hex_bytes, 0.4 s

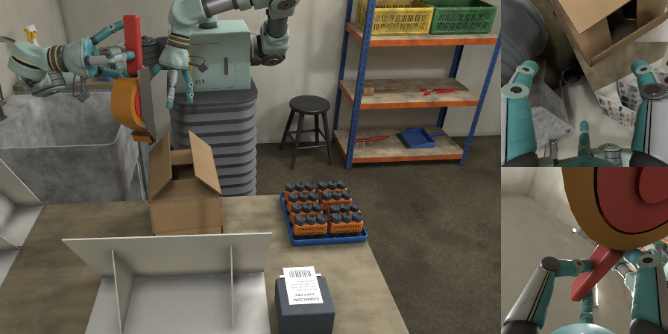R -264 305 967, 100 -5 1, 0 12 99, 73, tips 0 5 134, 36 32 146, -67 46 146. L -241 500 1188, -25 94 -23, 23 -17 -96, 142, tips 0 82 146, 71 -41 147, -71 -41 147. Base. Camera 1695, 0 53 85, 100 0 0

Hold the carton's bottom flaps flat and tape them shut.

8007FD7FF80080080095C8008008008008008008008008007FF80280080080080000080080080080080080080080080090E5E2AB0
